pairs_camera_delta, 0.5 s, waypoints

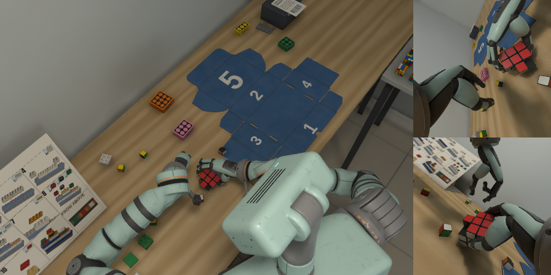R 5 117 1268, -49 43 76, -76 -63 -13, 50, tips 12 9 104, 19 72 105, 6 72 105. L -82 93 1226, -25 33 91, -32 86 -40, 18, tips 13 -18 104, 13 -61 105, 6 -37 62. Base. Camera 1185, -1 -54 -84

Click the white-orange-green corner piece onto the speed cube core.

R: position x=+2 y=+17 z=+4 rotation rx=+11.4 ry=+1.1 rz=+1.4 grip=-15 thumb thumb_x=+5 thumb_y=+44 thumb_z=-16 index index_x=-1 index_y=-25 index_z=-5 middle middle_x=-1 middle_y=-23 middle_z=-6 | L: position x=+0 y=+1 z=+1 rotation rx=+0.0 ry=+0.1 rz=+0.6 thumb thumb_x=+0 thumb_y=+0 thumb_z=+0 index index_x=+0 index_y=+1 index_z=+0 middle middle_x=+0 middle_y=+0 middle_z=-1 | base forward=+0 left=+1 turn_left=+0.0
